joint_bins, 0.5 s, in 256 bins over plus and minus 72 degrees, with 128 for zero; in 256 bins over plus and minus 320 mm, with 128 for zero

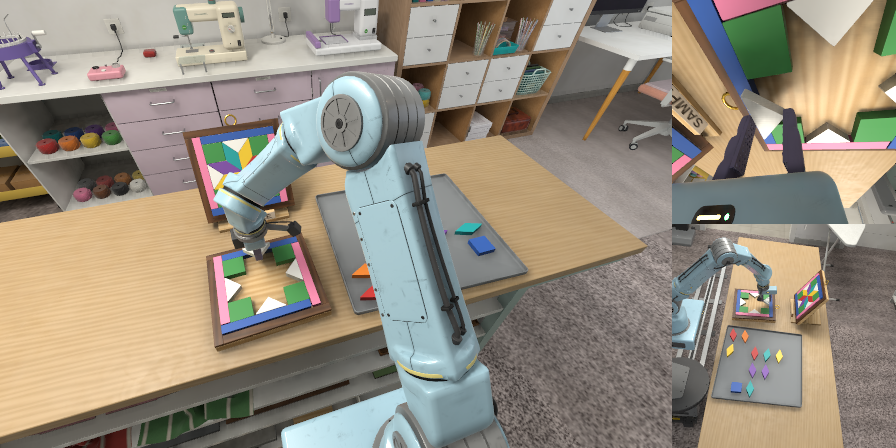R joints -1 37 31 108 -47 45 -51, 530 196 929, 12 0 -99, -99 -5 -12, 33. Torso joints 517. Base. Head -17 45. Camera 18 161 1507, 68 -21 -71, -29 -96 0

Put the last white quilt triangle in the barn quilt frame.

127 129 128 128 128 127 129 82 128 128 128 128 128 128
